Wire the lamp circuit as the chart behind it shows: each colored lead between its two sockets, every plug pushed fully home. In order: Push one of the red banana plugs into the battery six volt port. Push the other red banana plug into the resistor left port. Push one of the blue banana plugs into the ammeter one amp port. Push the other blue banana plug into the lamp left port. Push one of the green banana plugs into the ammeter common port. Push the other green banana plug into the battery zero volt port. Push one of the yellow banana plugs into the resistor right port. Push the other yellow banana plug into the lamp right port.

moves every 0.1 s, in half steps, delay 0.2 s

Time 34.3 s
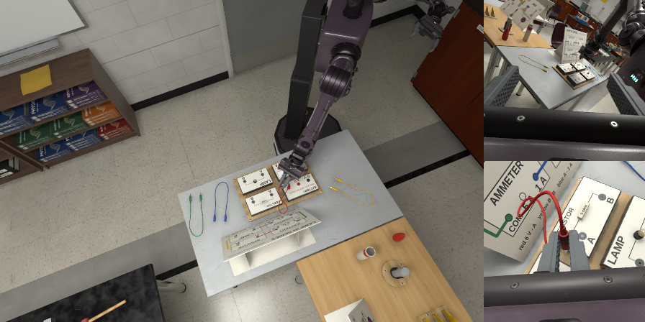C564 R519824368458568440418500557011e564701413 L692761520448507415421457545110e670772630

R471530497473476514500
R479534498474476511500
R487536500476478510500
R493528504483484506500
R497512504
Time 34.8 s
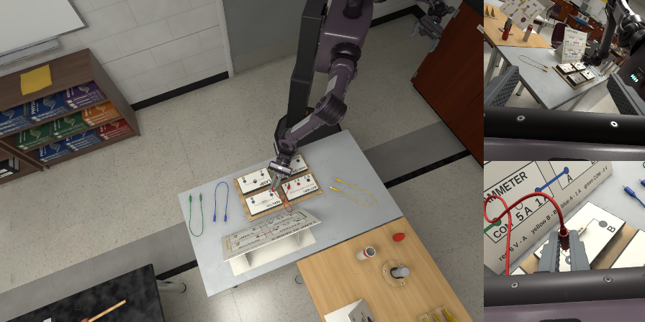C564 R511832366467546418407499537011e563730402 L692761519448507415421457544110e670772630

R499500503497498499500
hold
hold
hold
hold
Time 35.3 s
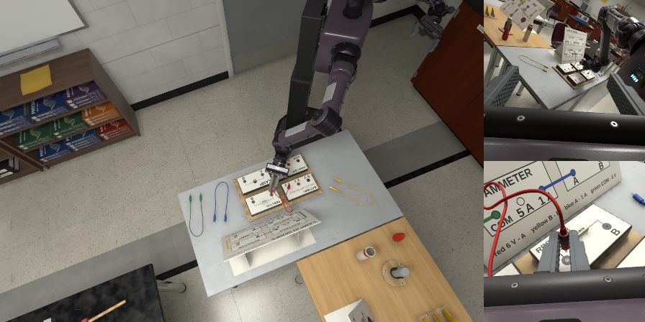C564 R510834366470541414405500533011e563736401 L692761519448507415421457545110e670772630

hold
R501500502
R502500504
hold
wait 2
R496512502
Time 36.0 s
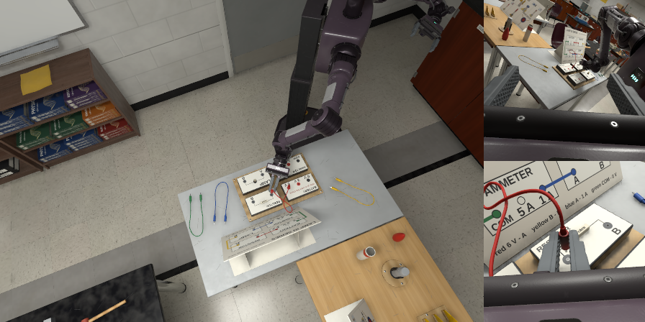C564 R511835366470541414405500533011e563736401 L692761519448507415421457545110e670772630

R496524502
R499524503
R499520503
R499516503
R499514503
R499508503
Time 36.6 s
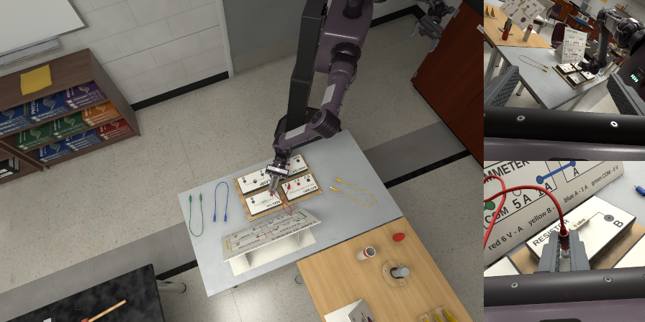C564 R511840366470541414405500532011e562741401 L692761519448507415421457545110e670772630

hold
hold
R499514503
R500522504
R500522504
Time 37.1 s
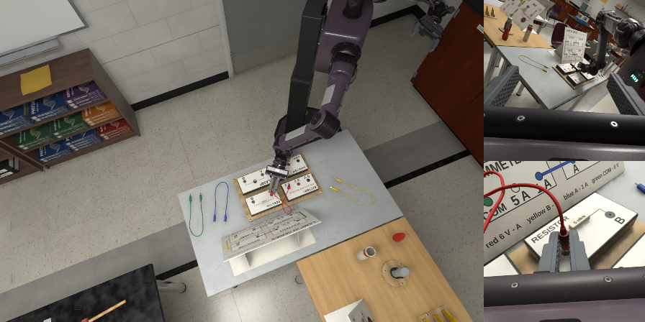C564 R511842367470540413405500533011e562742402 L692761520448507415421457545110e670772630

R500522504
hold
R499512503
hold
R499510503
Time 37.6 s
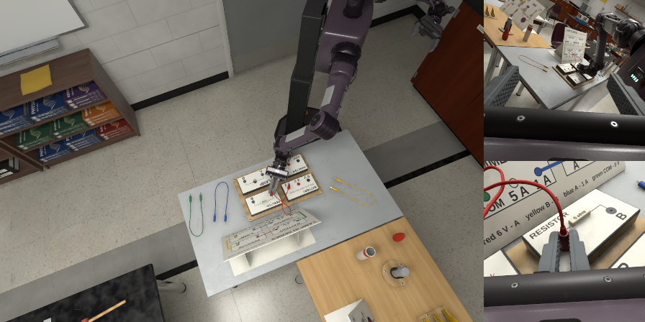C564 R511844367470539413405500532011e562745402 L693761520448507415421457545110e670772630

R499504503
R499500503
hold
R499498503
hold
hold
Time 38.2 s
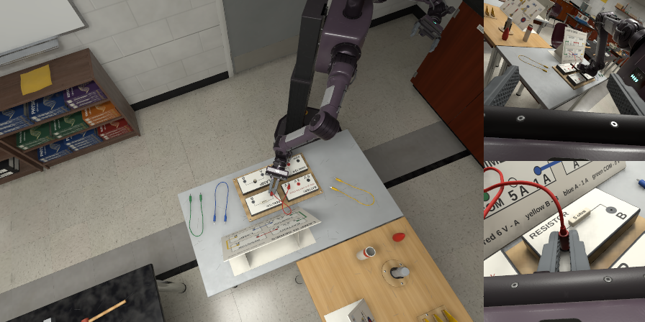C564 R511844367470541414405500533011e562743402 L692761519448507415421457545110e670772630

R499498503500500500525
hold
hold
hold
hold
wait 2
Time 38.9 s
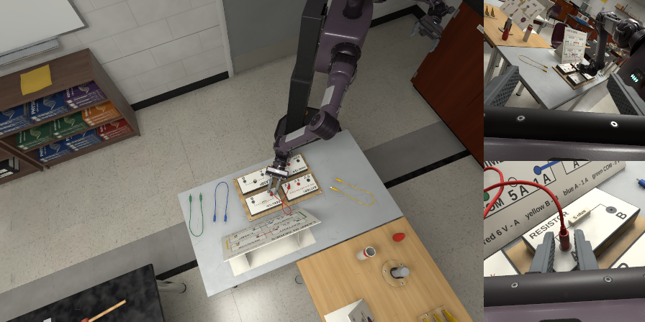C564 R511844367470541414405500533036e562743402 L692761519448507415421457545110e670772630

hold
R500498509
R506494524
R508478529502500499500
R507456523505500497500
R503434514509500495500
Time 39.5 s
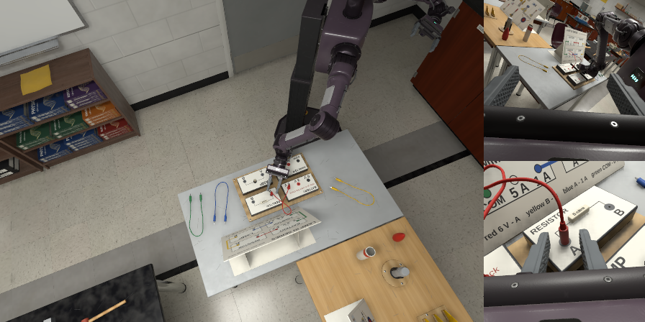C564 R512842370470542414406500533036e562742402 L692761519448507415421457545110e670772630

R501416511510500497500
R501406506510500497500
R499400503509498495500
R498398501509498495500
R498398501509500495500e542404525
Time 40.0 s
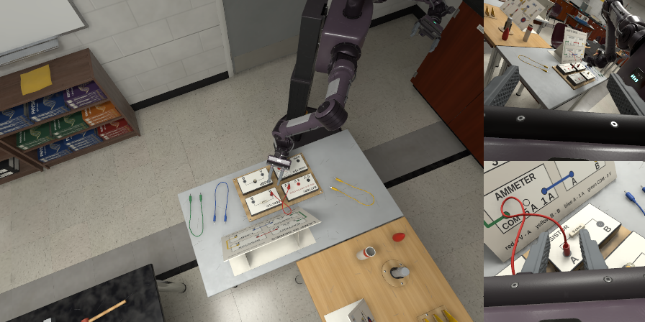C564 R513819373471550418406500533036e567721403 L692761519448507415421457545110e670772630

R497398499510500497500
R496398497510500497500
R496402497511500495500
R496412497512500494500
R497434499512500496500
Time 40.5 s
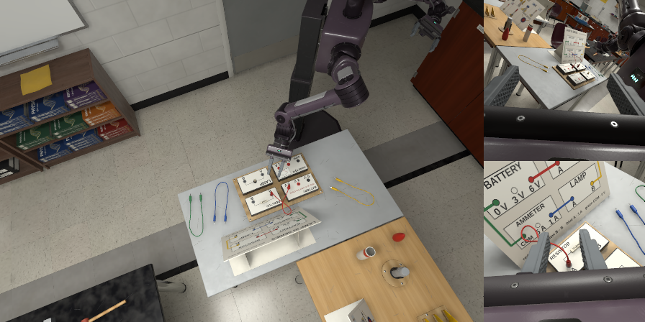C564 R512792372473559424406500533036e581698410 L692761520448507415421457545110e670772630

R497470499
hold
R496502502
hold
B497499495
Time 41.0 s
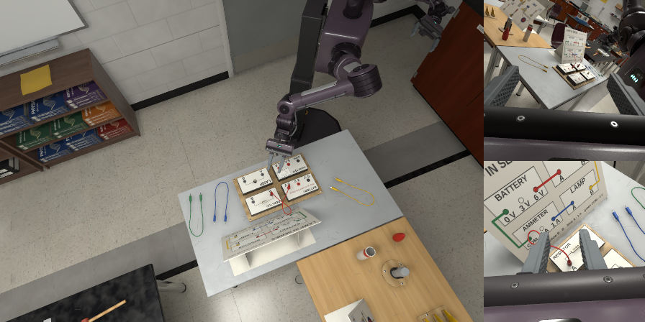C564 R512784371474563427406500533036e587694413 L692761519448507415421457545110e670772630

B489498481
B479496463
B471495449
B467495444
B469495448
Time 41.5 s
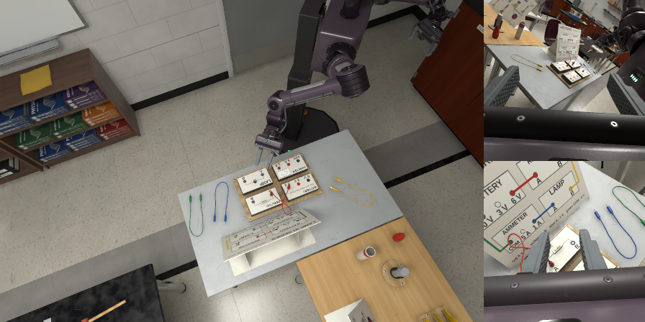C564 R489783382467563430409499542036e567694415 L683761511440507420426457552110e671772623

B476496459
B487497477
B494498488
B490496482
B480492464
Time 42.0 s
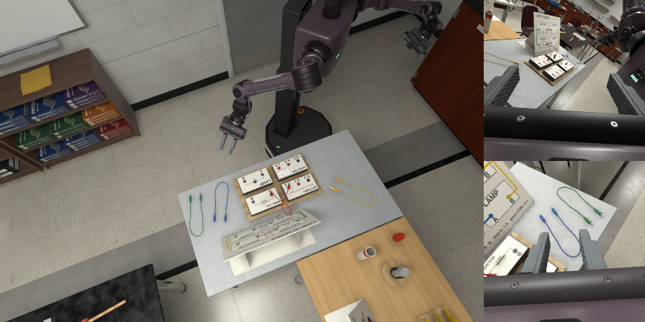C564 R459784398459563434415500553036e542694421 L668761501430507429433458561110e672772613

B472488450
B469487445
B470488449
R504496500 B478491461
R513490500 B489496480
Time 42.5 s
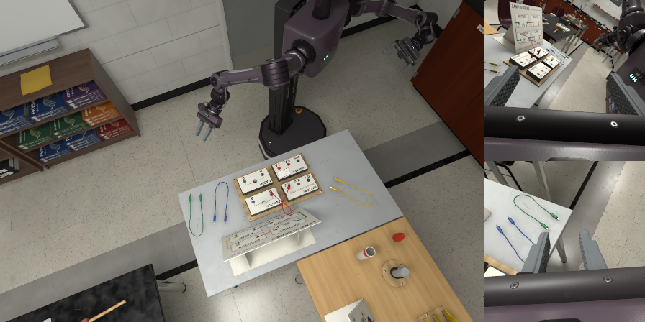C564 R421785423448563443426500567036e507694431 L644760488419508442445458572110e669772599

hold
hold
hold
hold
hold
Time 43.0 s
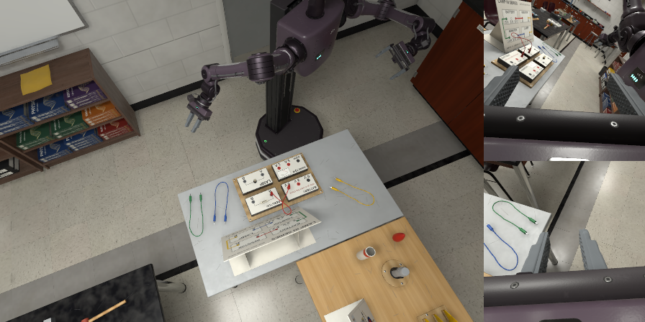C564 R417783428445563444428500570036e502694434 L643761486417507445448457574110e668772595

hold
hold
hold
R494508501495508489500
R482520500490518476500
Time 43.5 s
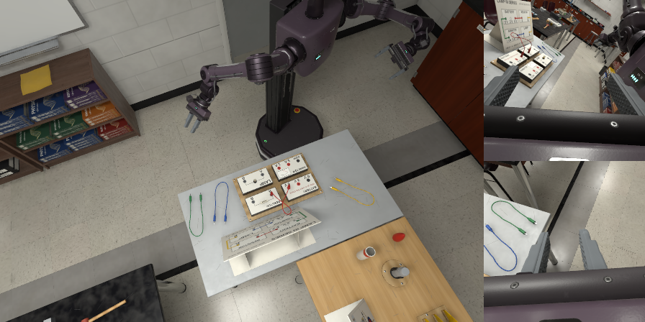C564 R416784428446563444428500570036e501694434 L642761486417507445448457574110e668772595

R479530499489520470500
R484536495488520472500
R487544493489522474500
R493546490489522474500
R495546487488522472500
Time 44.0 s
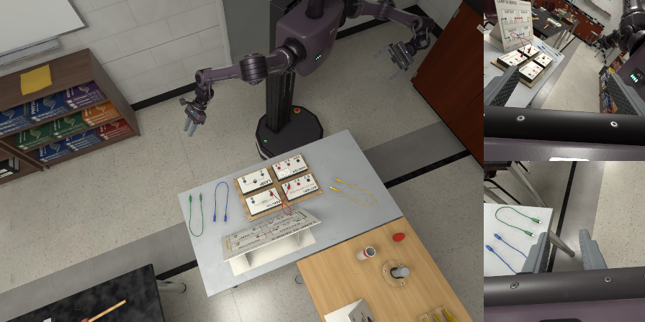C564 R411793427452570447445523580036e495696436 L641761486417507445448457574110e668772595

R496546484491522473500
R497548481491522473500
R501550479489522474500
R503550476489524474500
R507548474490524476500
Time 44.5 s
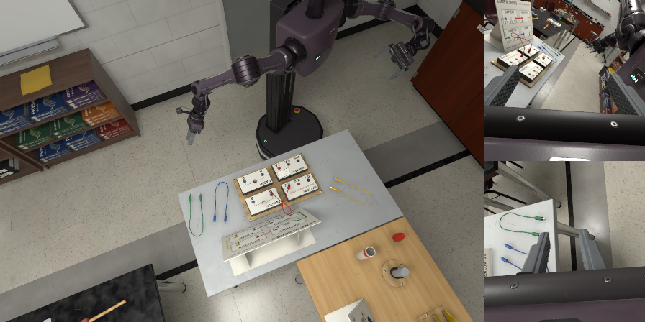C564 R411806421460576449472543586036e487701437 L642761486417507445448457574110e668772595

R509546469490524476500
R510546468492524475500
R514544466492524475500
R517544462490526476500
R519540459490526476500
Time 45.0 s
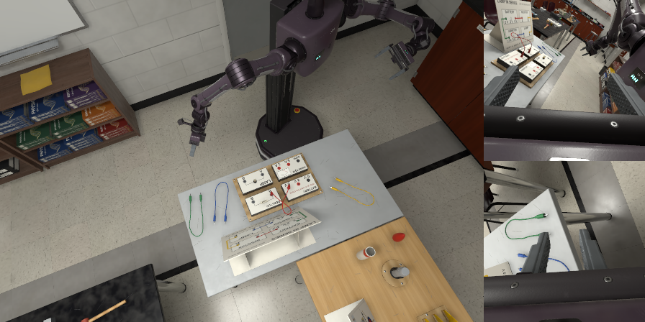C564 R413820412467580450503553584036e482705439 L642761486417507445448457574110e668772595

R521538458490526476500
R523536457493526477500
R524534454493524477500
R525530453491526478500
R527528452490526476500
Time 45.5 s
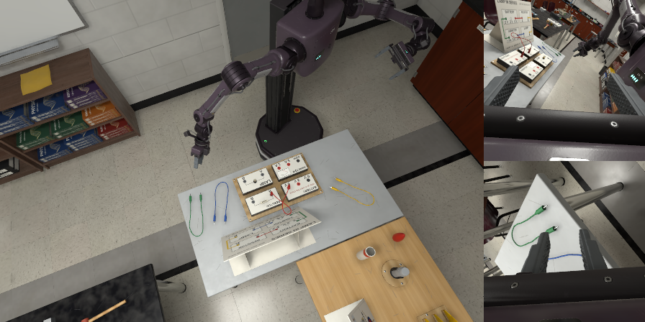C564 R420832398475583451539555573036e478710439 L642761486417507445448457574110e668772595

R528524450492526475500
R530522449493526477500
R530520449493526479500
R534518449493526477500
R533514447493526477500
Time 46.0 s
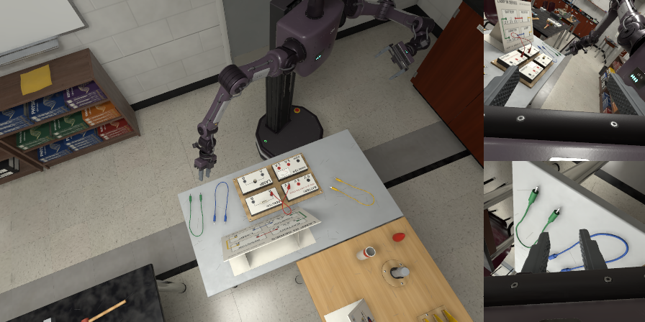C564 R427838385480584450565549558036e475715440 L642761486417507445448457574110e668772595

R533510447494526476500
R533508447494526476500
R535506446494528476500
R536506448494528476500
R534502449494526476500
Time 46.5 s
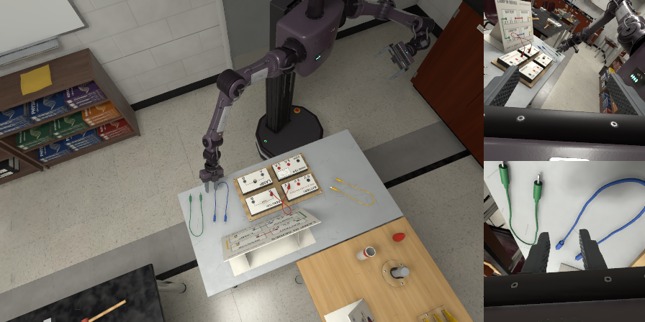C564 R437842369487585450587534535036e473721440 L642761486417507445448457574110e668772595

R534500449494526476500
R536500448494526476500
R537502449494526476500
R534502449497526477500
R532508452498522479500
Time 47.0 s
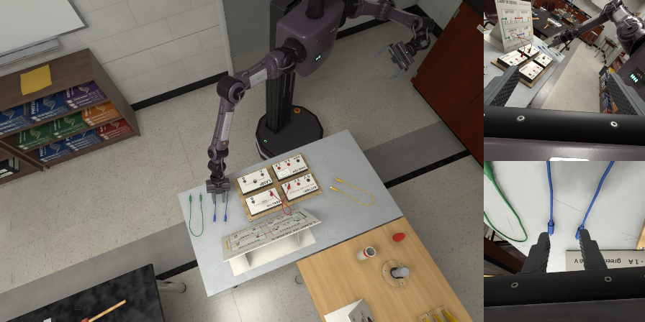C564 R446843354494585448599513510036e472728438 L642761486417507445448457574110e668772595

R527512461497518481500
R516508478497512490500
hold
hold
hold
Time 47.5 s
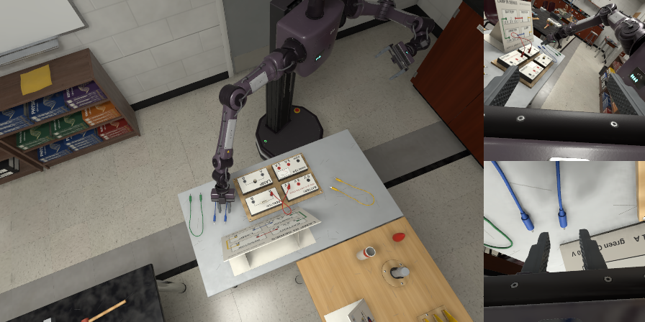C564 R452846345497585447600500496036e473734435 L642761486417507445448457574110e668772596

hold
hold
R498514492499498498500
R497530481
R498536483
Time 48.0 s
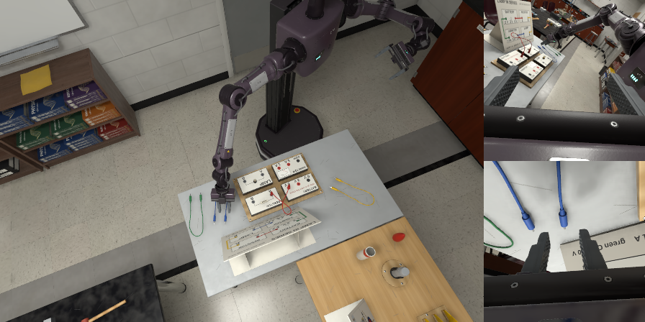C564 R452846345498585447600500496036e473736435 L642761486417507445448457574110e668772595

R498532488
R498526492
R499520494
R500516496
R501514497
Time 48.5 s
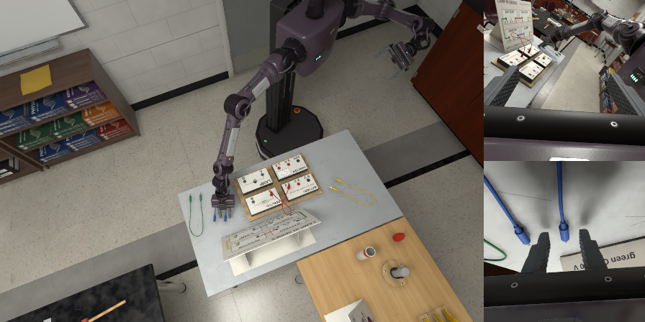C564 R451855340499585447600500497036e477747431 L642761486417507445448457574110e668772596

hold
hold
hold
R501502502500500500464
hold
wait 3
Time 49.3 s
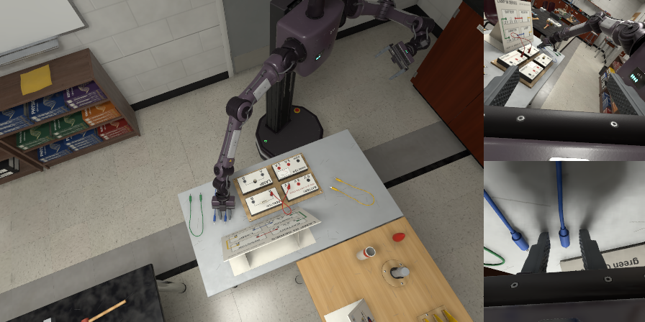C564 R451857340498585447600500497035e478750431 L642761486417507445448457574110e668772595

hold
hold
hold
R501494502
R501484502
R492472506504492498500
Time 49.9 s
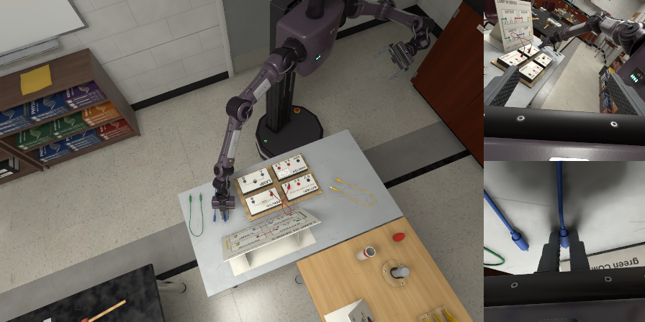C564 R451857340498585447600500497011e478749431 L642761486417507445448457574110e668772595

R480470515509478500500
R473472521512468501500
R473474525514466502500
R476474528514466502500
R481474528513466504500
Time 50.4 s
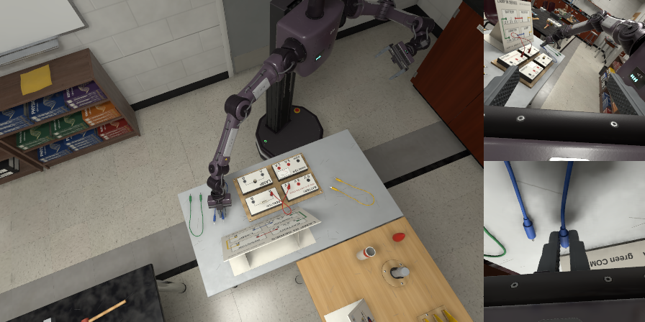C564 R447851343507588454599500514011e477747432 L642761486417507445448457574110e668772596

R484476531513466504500
R485476532513466504500
R486476534513466507500
R489476535511466508500
R492476538513466507500
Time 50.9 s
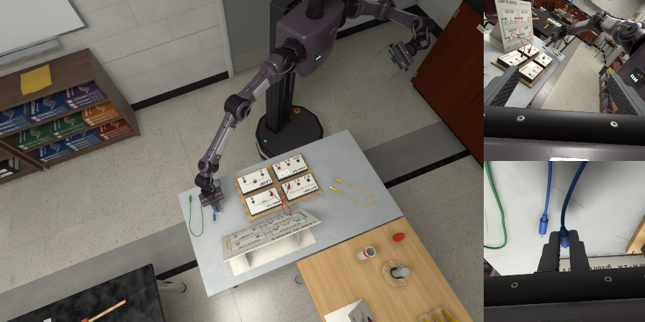C564 R442845350516594470589500545011e476746432 L642761486417507445448457574110e668772596

R495478539514466509500
R498478539512466510500
R501480542510466511500
R504480543510466511500
R504478543510466511500
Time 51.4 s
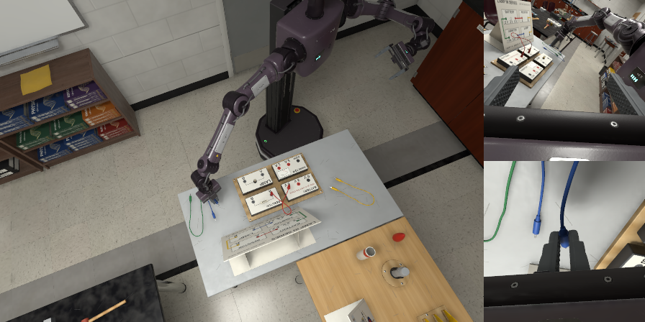C564 R441839361515598486568500574011e475739433 L642761486417507445448457574110e668772595

R507478544508466512500
R509480545506466512500
R511480544506466512500
R513480543506466512500
R515482542505466513500
